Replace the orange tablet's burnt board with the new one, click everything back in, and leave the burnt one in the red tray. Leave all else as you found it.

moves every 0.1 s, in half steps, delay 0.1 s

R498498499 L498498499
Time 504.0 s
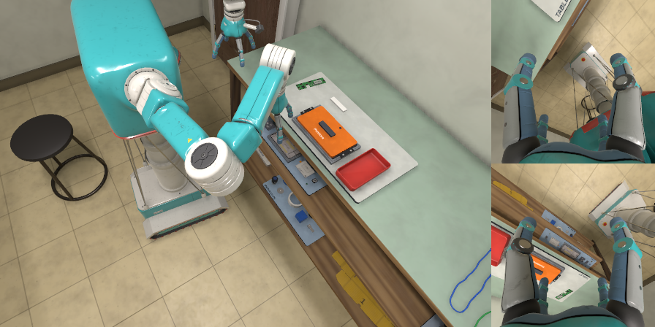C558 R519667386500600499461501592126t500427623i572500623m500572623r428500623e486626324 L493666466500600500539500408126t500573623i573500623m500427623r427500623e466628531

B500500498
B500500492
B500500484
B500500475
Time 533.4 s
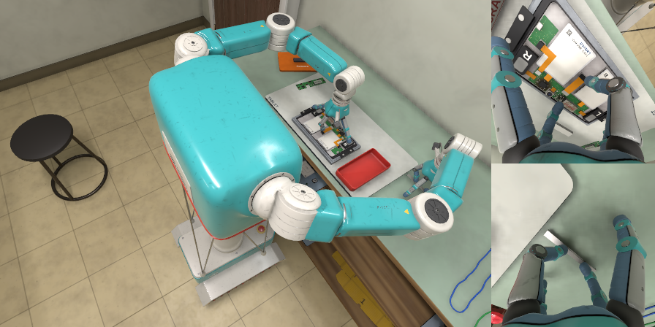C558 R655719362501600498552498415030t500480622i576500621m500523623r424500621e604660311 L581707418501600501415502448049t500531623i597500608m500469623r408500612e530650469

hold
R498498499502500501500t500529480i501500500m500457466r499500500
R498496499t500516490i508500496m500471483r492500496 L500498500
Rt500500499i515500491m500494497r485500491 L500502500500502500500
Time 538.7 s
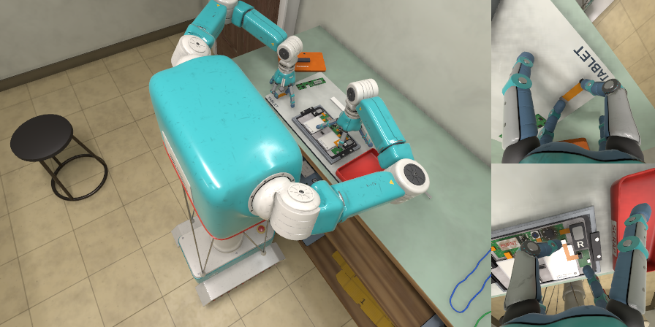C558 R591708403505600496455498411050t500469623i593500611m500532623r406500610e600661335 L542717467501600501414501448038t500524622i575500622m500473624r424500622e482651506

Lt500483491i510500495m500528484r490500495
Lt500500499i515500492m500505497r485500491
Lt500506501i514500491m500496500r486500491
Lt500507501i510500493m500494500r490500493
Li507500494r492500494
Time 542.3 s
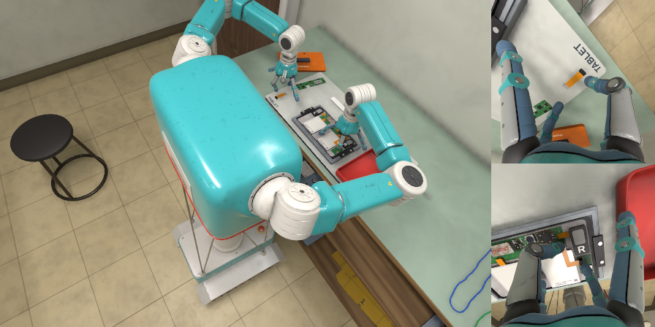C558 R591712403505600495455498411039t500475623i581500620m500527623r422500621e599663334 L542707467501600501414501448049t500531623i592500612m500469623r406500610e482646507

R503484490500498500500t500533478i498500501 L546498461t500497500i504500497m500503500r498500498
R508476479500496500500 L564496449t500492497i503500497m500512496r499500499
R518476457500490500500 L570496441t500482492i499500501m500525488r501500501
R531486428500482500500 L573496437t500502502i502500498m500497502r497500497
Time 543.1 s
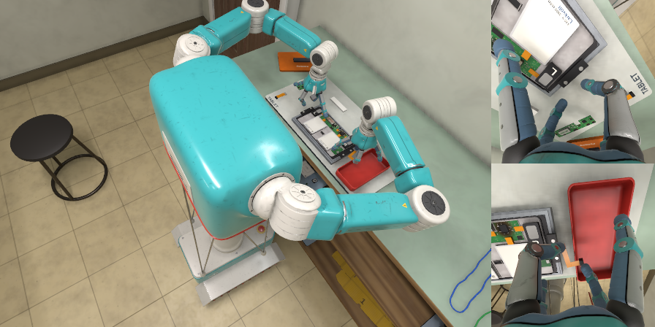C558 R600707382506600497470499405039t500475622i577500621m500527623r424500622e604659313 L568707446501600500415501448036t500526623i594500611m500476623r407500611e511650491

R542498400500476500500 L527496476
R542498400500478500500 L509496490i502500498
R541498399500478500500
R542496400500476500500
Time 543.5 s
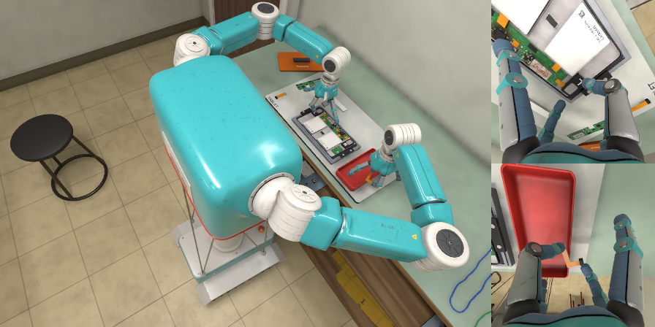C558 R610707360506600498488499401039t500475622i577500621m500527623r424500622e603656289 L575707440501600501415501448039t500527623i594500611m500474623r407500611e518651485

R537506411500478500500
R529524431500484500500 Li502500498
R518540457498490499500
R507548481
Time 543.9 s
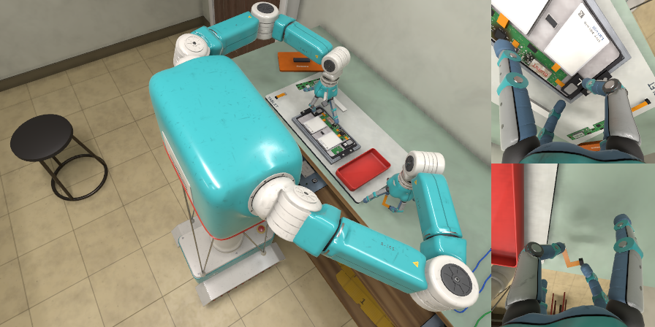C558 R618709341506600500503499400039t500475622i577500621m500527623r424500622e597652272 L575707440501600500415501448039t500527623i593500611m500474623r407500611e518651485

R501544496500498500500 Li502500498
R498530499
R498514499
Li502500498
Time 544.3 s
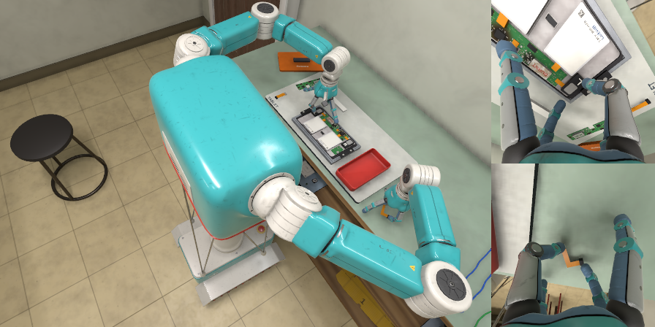C558 R619719339506600499506499400039t500475622i577500621m500527623r424500622e595656271 L575707440501600500415501448039t500527623i592500612m500474623r407500611e518651485

hold
Li502500498
Li502500498
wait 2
Rt500530481i501500499m500457468r498500499 Li504500497
Rt500518492i509500495m500472485r491500495
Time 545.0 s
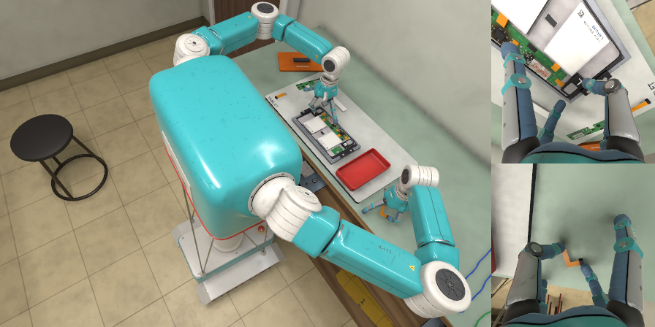C558 R619719339506600499506499400039t500475622i577500621m500527623r424500622e596656271 L575707440501600500415501448039t500527623i590500614m500474623r407500611e518651485

Rt500501499i512500493m500495497r482500489 Li504500496
Rt500494501i511500493m500504500r485500491 Li503500497
Rt500493501i509500493m500505500r490500493 Li503500497
R498496499t500494501i508500493m500507501r494500495 Li502500498
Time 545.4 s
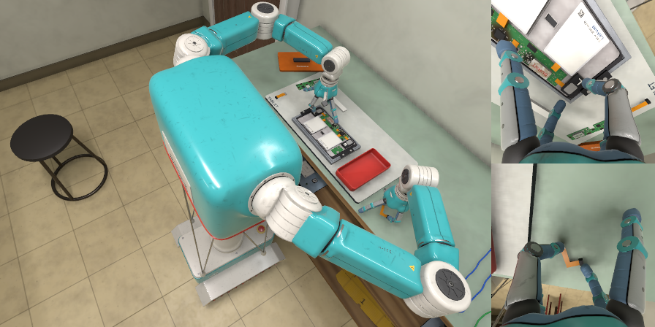C558 R619720339506600499506499400040t500473622i588500616m500526623r410500613e596656271 L575707440501600500415501448039t500527623i592500612m500474623r407500611e518651485

Rt500498500i507500495m500503500 Li502500498
hold
L498500499
Rr498500498 L498504499
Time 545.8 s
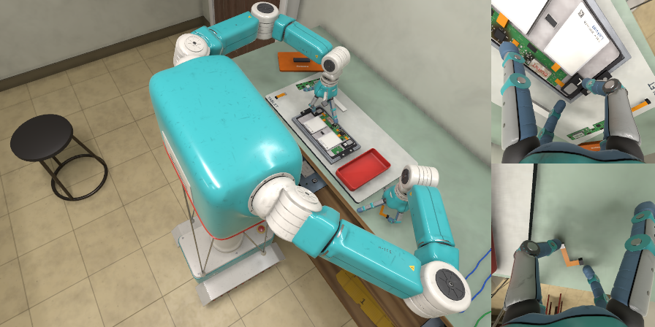C558 R619719339506600499506499400050t500468623i596500609m500532623r405500610e595656271 L575707440501600500415501448039t500527623i590500614m500474623r407500611e518651485

R500494500 L498506499
R500492500 L501508498
R499492498 L501508498
R499490498 L498506499
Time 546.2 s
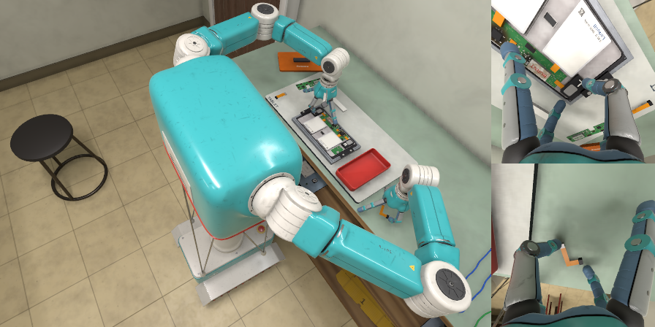C558 R619719339506600499506499400050t500468623i596500608m500532623r405500610e596656271 L575709440501600500415501448039t500527623i590500614m500474623r407500611e518652485

R498480499 L498504499
R498462499 L498504499
R498454499 L498504499
R498454499 L498504499
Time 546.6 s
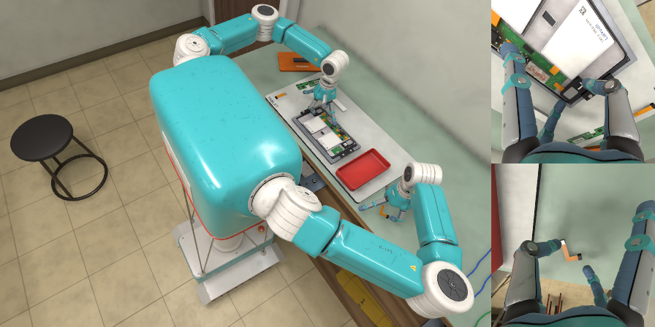C558 R619715339506600499506499400050t500468623i596500608m500532623r406500610e596654270 L575711440501600500415501448039t500527623i590500614m500474623r407500611e518653485

R498466499 L498502499t500495500i506500495m500505500r497500497
L498500499
L498500499t500495500m500506500
R498498499 Lt500498499i503500497m500502499
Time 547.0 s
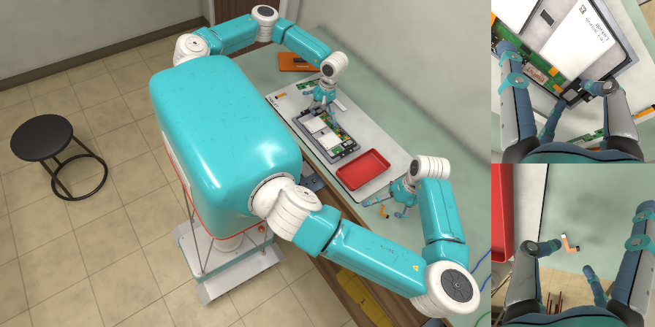C558 R619708339506600499506499400050t500468623i596500608m500532623r406500610e596651270 L575712440501600500415501448033t500523623i593500611m500476624r407500611e518653485

L498502499t500493497i501500499m500511495r498500498
Lt500487494i498500502m500520491r501500500
Lt500484492i495500504m500525487r503500502
Li494500505m500525488r504500503
Li494500505r503500502
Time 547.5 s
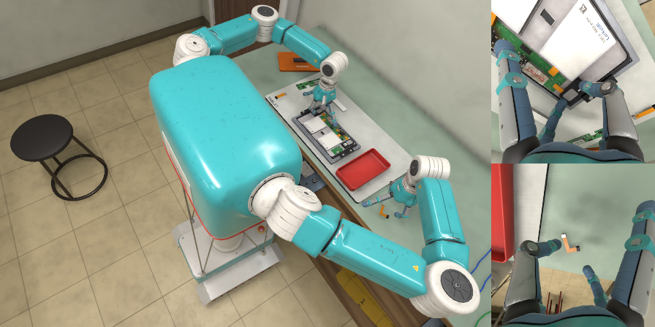C558 R619708339506600499506499400050t500468623i596500608m500532623r406500610e596651270 L575712440502600500415502448030t500521623i593500612m500477623r411500614e518653485

Li495500504
Lr501500500
R495496511500498500500t500508500m500492500 L498500499t500476486i499500501m500535477r498500499
R488496534500492500500t500512500m500488500 Lt500468477m500544462
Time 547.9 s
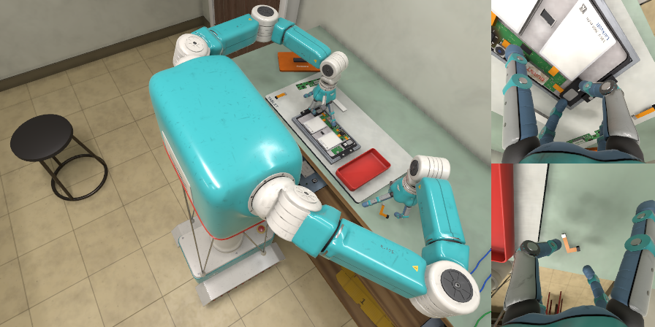C558 R619708339506600499506499400050t500468623i596500608m500532623r406500610e596651270 L575712440502600501415502448030t500521623i586500617m500478623r417500619e518653485

R479498561498486499500t500512500m500488500 L498498499t500467476m500545461r497500498
R471498581498482501500t500504499m500494498r498500498 L498496499i499500500
R468496593498480501500t500515493i496500503m500478489r501500500 L498492499
R467496595499480502500t500504498i500500501m500495498r498500498 L498490499i498500501
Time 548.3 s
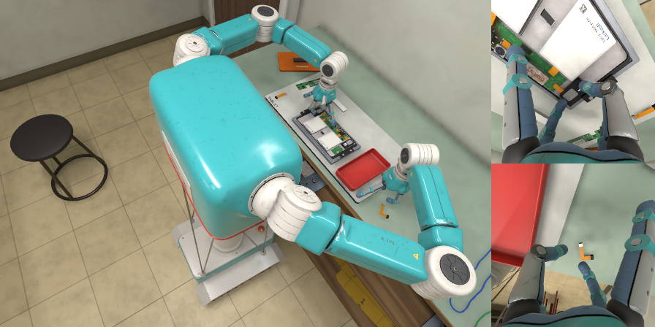C558 R615708351505600499515498401027t500480623i596500608m500520623r406500610e600655281 L575712440502600501415502448030t500521623i585500617m500478623r416500618e518653485

R465496594499478502500t500513494i497500502m500482491r499500499 L498486499i495500503r499500499
R464496594499478502500t500495504i502500498m500507505r496500496 L498482499
R465496594498478501500t500502500i500500501m500496499r498500498 L495480505500498500500
R467498595499478502500t500493504i502500499m500511506 L487476515500496500500
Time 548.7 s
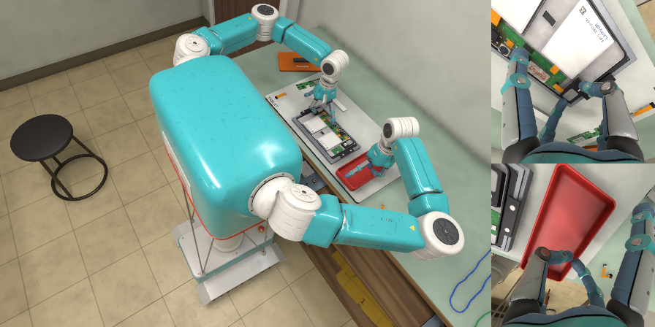C558 R608708372504600498531497405003t500490619i594500610m500506617r407500612e604658301 L575710440502600501415502448030t500521623i581500620m500477624r418500620e518652485

R465498594499480502500t500495502i501500499 L473476538500492500500
R466496592499480502500r498500498 L455486564500486500500
R469496581499482502500t500498501r498500498 L444496582499482502500
R477498562499486502500i503500497 L442498590499480502500
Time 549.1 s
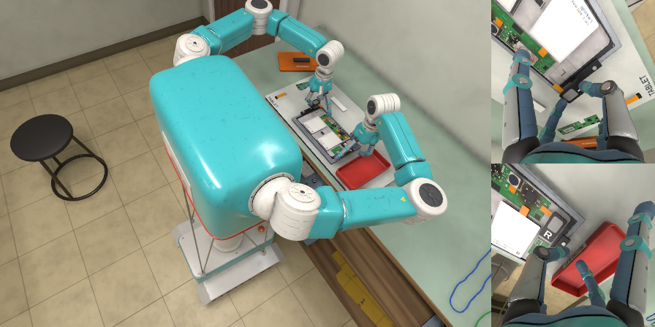C558 R601708393502600497546497411019t500483623i594500610m500516622r409500613e603659323 L569706449502600501418502443030t500521622i580500620m500477624r420500620e511650492

R486498536500492500500i503500497 L440498589500480500500
R494496513 L440498589500480500500
R498496501502498501500i503500497 L440498589500480500500
L440496589500480500500
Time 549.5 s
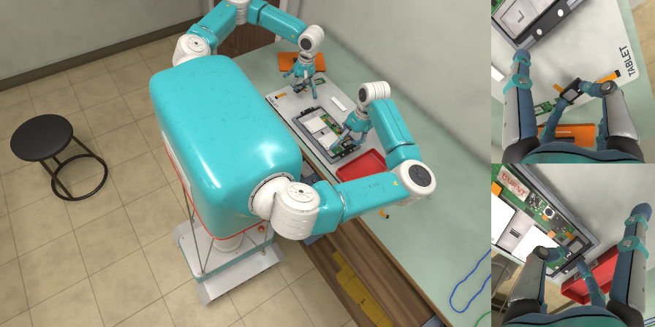C558 R598708402502600497552496414021t500483623i593500611m500517623r410500614e601658332 L557706469501600501428501431030t500521622i580500620m500477624r420500620e492648503

R499498498500500500500 L440496589499480502500
L440498589501478502500
L440498589502478501500e424478512
L442498590500480500500e427476509
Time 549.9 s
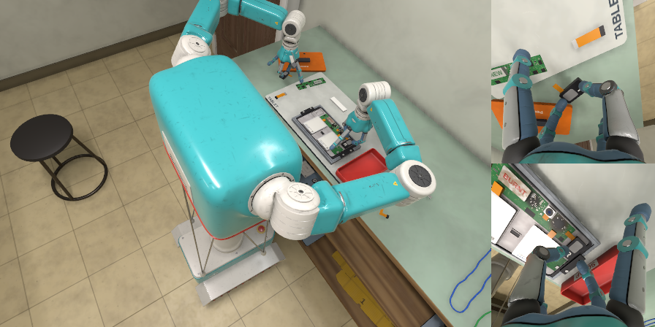C558 R598708402501600497552497415021t500483623i593500611m500517623r410500614e601658332 L543706489500600501440501420030t500521622i580500620m500477624r420500620e474645508

L447508579500482500500e443484503
L459524559500486500500
L475538537502492501500
L489546516
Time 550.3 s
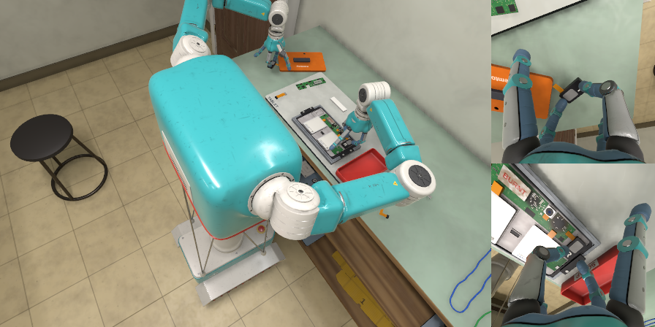C558 R598708402501600497552497415021t500483623i593500611m500517623r410500614e601658332 L532709505501600501451501413030t500521622i580500620m500477624r420500620e461641509

L498542501
L499530498
L499514498
hold
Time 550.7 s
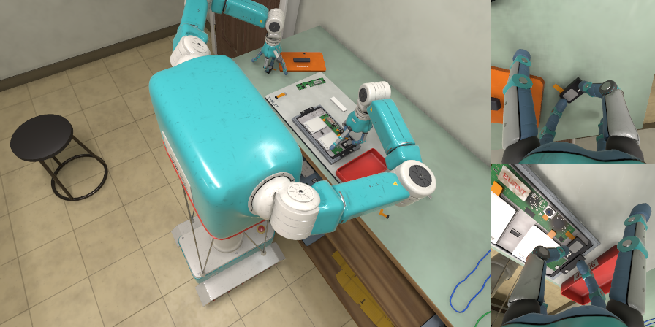C558 R598708402501600497552497415021t500483623i593500611m500517623r410500614e601658332 L531718508500600501452501412030t500521622i580500620m500477624r420500620e461645509

L498500499498500499500
hold
hold
L498498499
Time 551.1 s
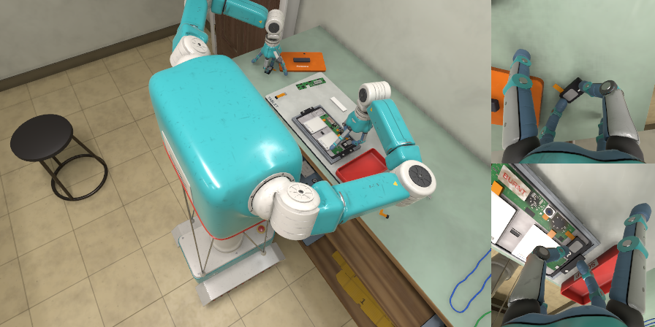C558 R598708402501600497552497415021t500483623i593500611m500517623r410500614e601658332 L531719508501600501452501412030t500521622i580500620m500477624r420500620e461645509

L498496499t500475484i504500498m500537473r494500496
R500502500 Lt500491495i511500492m500516491r489500492
R498506499 L499494498t500505500i512500492m500498499r484500488
R498508499 L499492498t500507501i509500493m500495500
R498506499 Lt500507501i508500493
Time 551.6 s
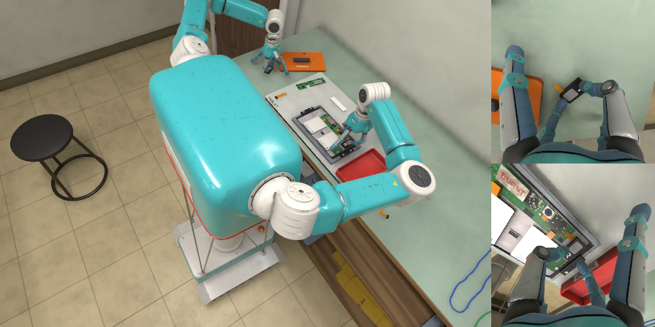C558 R598709402501600497552497415021t500483623i593500611m500517623r410500614e601659332 L531718508501600501452501412030t500522622i588500615m500478623r413500616e461645509

R498506499 L500492500t500503501i504500496r497500497
R498506499 L500486500i502500498r499500499
R498504499 L498470499
R500502500 L498456499r499500499
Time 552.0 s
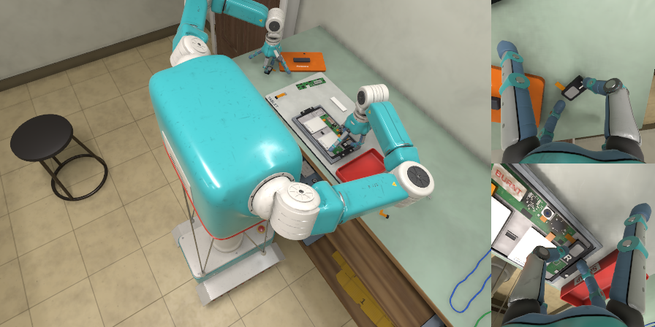C558 R598711402501600497552497415021t500483623i593500611m500517623r410500614e601660332 L531717508501600501452501412041t500528623i592500612m500473623r405500609e461645509

R500502500 L498454499
R498504499t500504500m500496500r494500495 L501460498
Rt500505500 L498476499
R499500498t500505500m500495500
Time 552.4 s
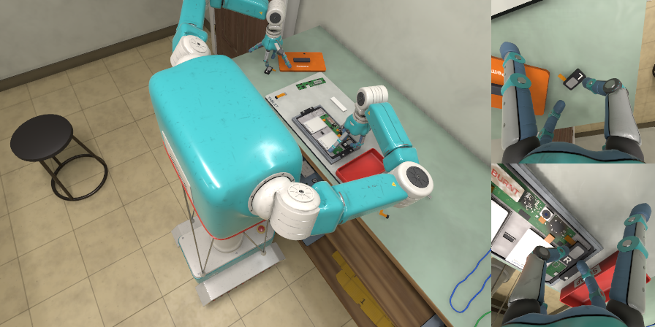C558 R598712402501600497552497415019t500484623i593500611m500516623r409500613e601660332 L531708508501600501452501412041t500527623i590500614m500473623r404500609e460641509

R499500498t500505500m500495500r497500497
Rt500505500m500499500
R500502500t500506500
Rt500503498i503500497m500495497
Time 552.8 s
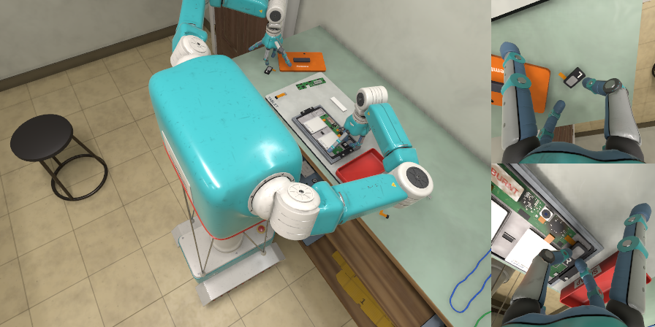C558 R598713402501600497552497415011t500489624i593500611m500513624r406500610e601660332 L531707508501600501452501412041t500527623i590500614m500473623r404500608e459641509

Rt500508495i501500499m500485493r499500499
Rt500513491i499500501m500477487r502500501
R501502498t500516490i497500503m500474484r504500503
Rt500516490i496500503r505500504
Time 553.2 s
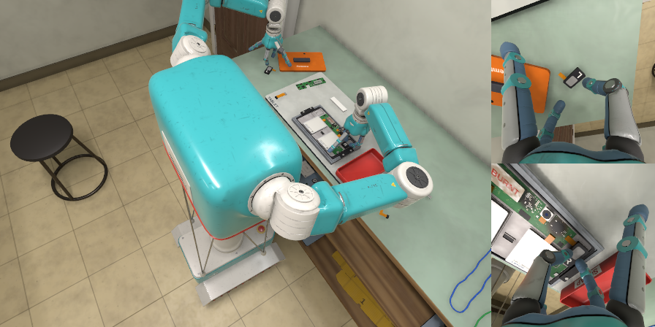C558 R598713402501600497552497415011t500490623i591500613m500514624r409500613e601660332 L531707507501600501452501412041t500527623i590500614m500473623r404500608e459641509

Rt500519487i496500503m500470480 L502498494500498500500t500504500m500496500
R501500498t500528477i497500502m500460463 L511496476500492500500t500507500m500493500
Rt500531472i497500502m500457455r501500500 L522496452500484500500
R501496498t500532471i497500502m500456454r501500501 L532496430500474500500
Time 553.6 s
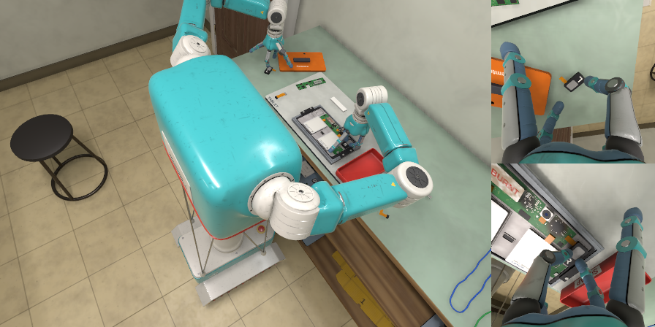C558 R598713402501600497552497415010t500490623i587500616m500514624r413500617e601660332 L533707504501600501456501410050t500532623i590500614m500468623r404500608e461641509

Ri496500502r501500501 L541498414500468500500
R501492498r504500502 L545498407500466500500
R498488499i497500502r502500501 L543498404500466500500e569514490
R498486499i495500502 L541496405500466500500e577510484
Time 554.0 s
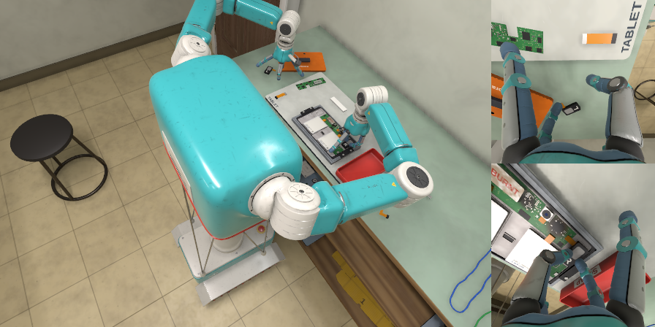C558 R598712402501600497552497415010t500490623i582500619m500514624r417500619e601660332 L542708485500600501478501402055t500534623i590500614m500466623r404500608e472645509

R499480498 L541496405500464500500
R505478491500504500500 L541496405500464500500
R513472483500510500500t500530473i497500501m500455452r495500497 L543496406501466498500
R529482462500520500500 L543498406501466498500
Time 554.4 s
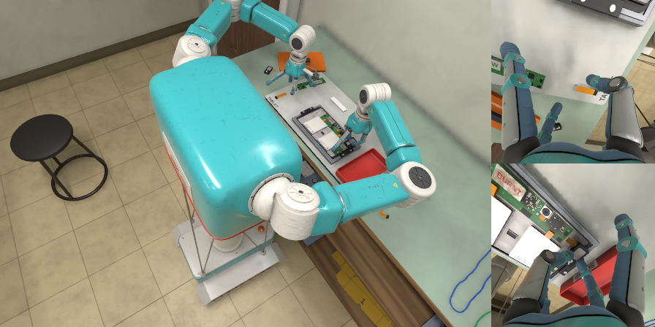C558 R599708401501600497550497413010t500492622i578500621m500515625r420500621e601659331 L551707465500600501504501400055t500534623i590500614m500466623r404500608e489647504

R549492445500528500500 L543496406500466500500
R558498435502534501500 L543498404500464500500
R558498433502536501500 L543498404500464500500
R557498431500536500500 L540496407500466500500
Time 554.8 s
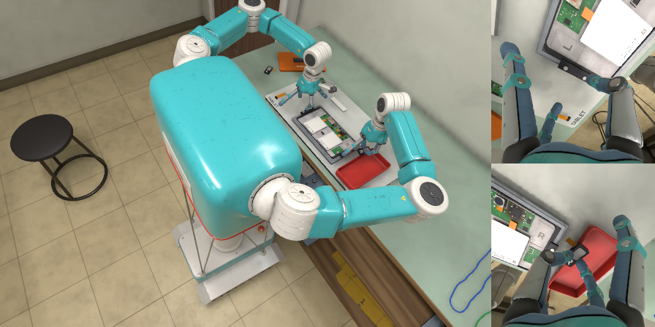C558 R610707389501600498530498405010t500492622i576500621m500515625r416500618e604658320 L561708444500600501530501405055t500534623i590500614m500466623r404500608e507651495

R559496431500536500500 L539496411501468498500
R558498433500536500500 L532498428501474498500
R558498433500536500500 L520498450500482500500
R558496433500534500500 L509496475
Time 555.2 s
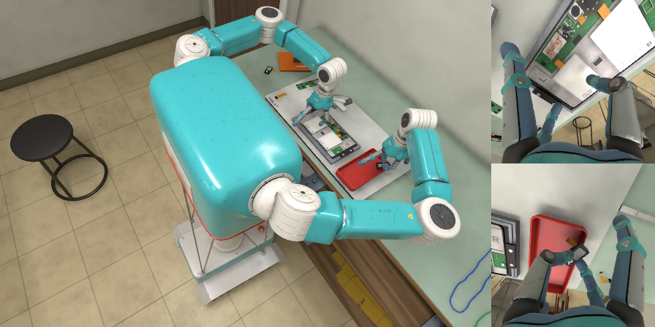C558 R623707374500600498502498400010t500492622i576500621m500515625r415500618e605657307 L570707427500600501550501413055t500534623i590500614m500466623r404500608e521652481

R558496433500534500500
R558498433498536499500 L498498499
R560498434500536500500
R558496433500536500500
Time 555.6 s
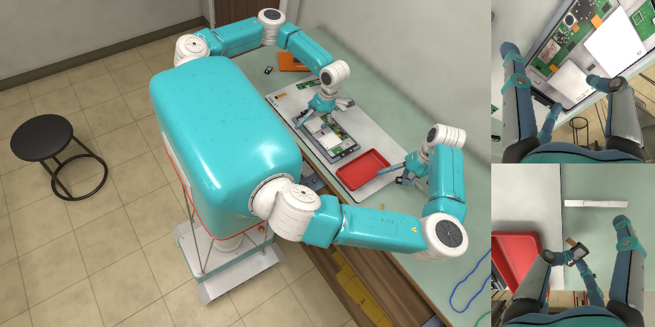C558 R636707360499600498476497403010t500492622i576500621m500515625r415500618e604656297 L570707425500600501552501414055t500534623i590500614m500466623r404500608e523652479

R556500435500534500500
R544514448501526498500
R529530464499518498500 L498498499500498500500
R516542481498510499500
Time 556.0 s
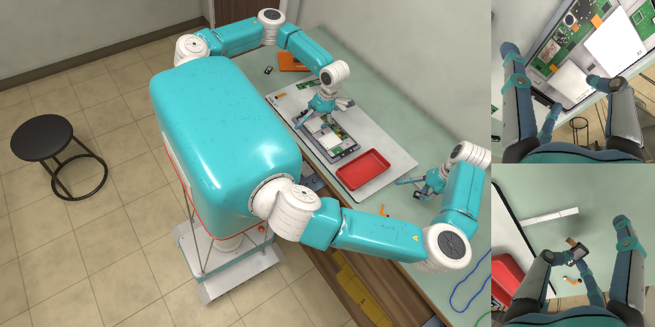C558 R647710347499600498454498411010t500492622i576500621m500515625r415500618e603655291 L570707425500600501552501414055t500534623i590500614m500466623r404500608e523652479

R504546495
R498534499
R498520501
R498506501
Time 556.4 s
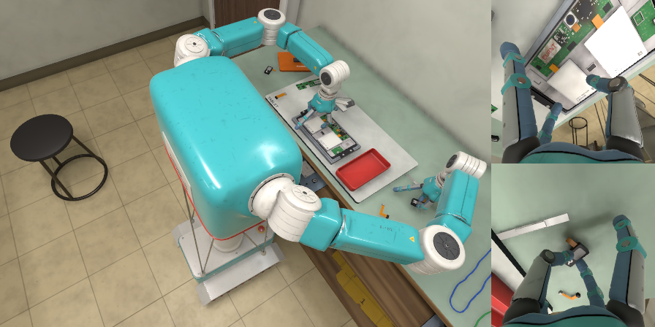C558 R648718346499600498452497412010t500492622i576500621m500515625r415500618e603659291 L570707425500600501552501415055t500534623i590500614m500466623r404500608e523652479

R498500499
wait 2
R498498499t500527477i501500500m500456457r499500499
R498496499t500514489i510500495m500470477r496500497
R498494499t500497499i513500493m500492494r490500492 L500502500
Rt500491502i515500491m500502498 L500506500
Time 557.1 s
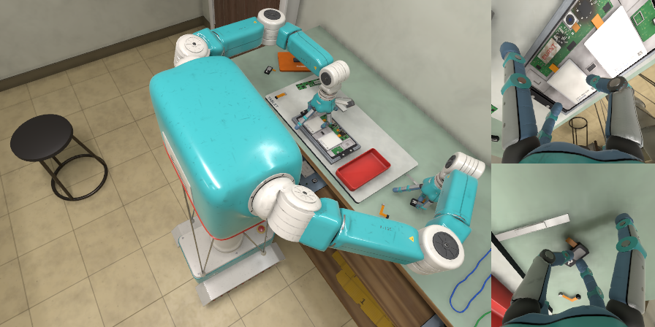C558 R648719346499600497452497412010t500491622i581500619m500515625r415500618e603660292 L570708425500600501552501415055t500534623i590500614m500466623r404500608e523652479

R498492499t500492501i512500491m500504499 L501510498
R498492499t500494501i508500493m500506501r495500496 L501510498
R500490500t500498500m500503500 L498508499
R500486500m500501500r497500497 L498506499
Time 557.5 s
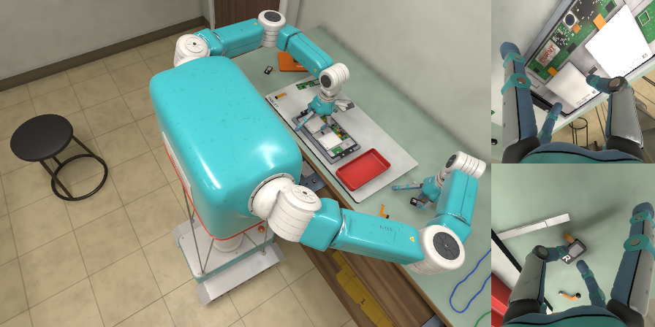C558 R648718346499600498452497412022t500482623i595500610m500517623r408500613e603659291 L571710425499600501552501415055t500534623i590500614m500466623r404500608e523654478

R498472499t500501500i501500499r497500497 L498504499
R498460499r497500497 L498504499
R498456499r496500496 L498504499
R498462499 L498504499t500495500i506500495m500505500
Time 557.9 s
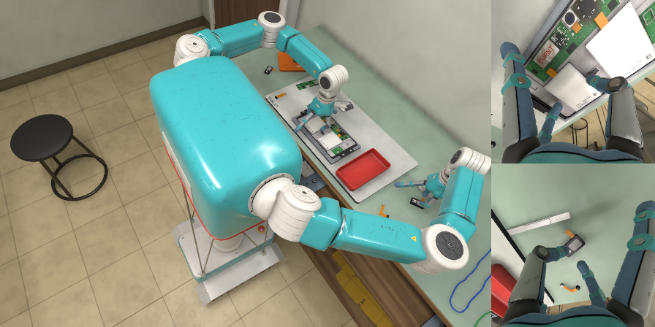C558 R648712346499600498452497412022t500483623i596500608m500517623r408500612e603657291 L571712425500600501552501415055t500534623i590500614m500466623r404500608e523655479

R498476499 Lm500506500
L498500499t500495500m500506500
L498500499t500494500m500506500
L498500499t500494498m500508497r501500501
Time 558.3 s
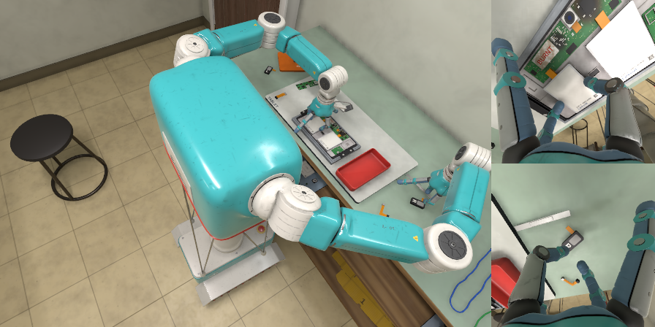C558 R648708346499600498452497412021t500483623i596500608m500517623r408500612e603655291 L571712425500600501552501415045t500529623i595500609m500471624r404500608e523655478

Lt500489496i498500502m500516494r505500504
Lt500484493i495500504m500524489
Li493500505m500525489r505500504
Li494500504r505500504
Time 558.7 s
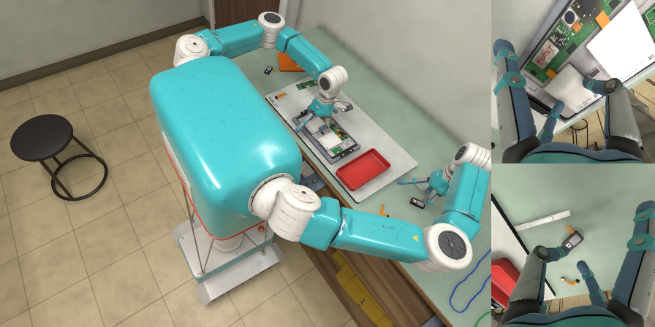C558 R648708346499600498452497412021t500483623i596500608m500517623r408500612e603655291 L571713425500600501552501415043t500527623i592500612m500471623r408500612e523655478

Li495500504r505500504
Li494500504r506500504
R498498501500502500500t500504500m500497500 Lt500481491m500530485r506500504
R487496515500508500500m500496500 Lt500471483m500542472r506500504
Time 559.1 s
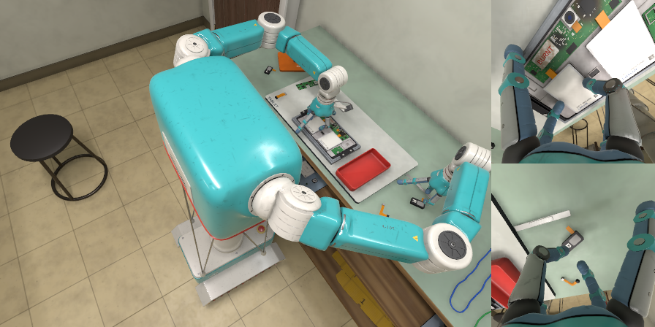C558 R648708346499600498452497412021t500483623i596500608m500517623r408500612e603655291 L571713425500600501552501415043t500527623i585500617m500471623r414500616e523655478

R474496532500516500500t500503499m500496499 L498498499t500467479i496500502m500546465r506500503
R461496549501526498500t500512493i499500501m500482490r498500498 L498496499t500466478i495500503m500546464
R452498561501532498500t500503498i501500500m500496498r496500497 L498494499i495500503r503500502
R448496567500534500500t500508496i499500501m500489494r498500498 L498490499i496500502r504500502
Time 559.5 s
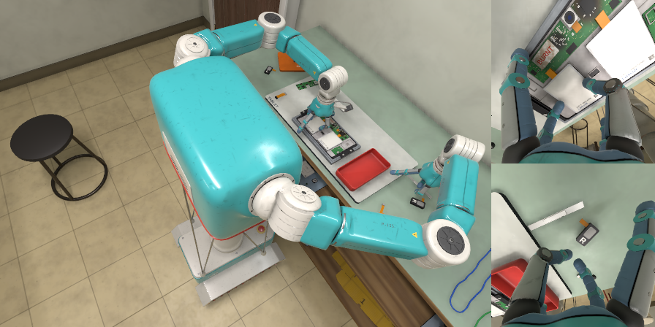C558 R642708354499600498439498421001t500492619i596500609m500506618r408500612e604656293 L571713425499600501552501415043t500527623i580500620m500471623r421500620e523655478

R448496567500534500500t500511494i495500504m500485490r501500500 L500488500
R449496565500534500500r504500503 L501484498r502500501
R447496564500534500500t500492505i502500499m500510506r495500495 L498478499i498500500m500547464r502500500
R449496565498536499500t500491504r491500492 L492476508
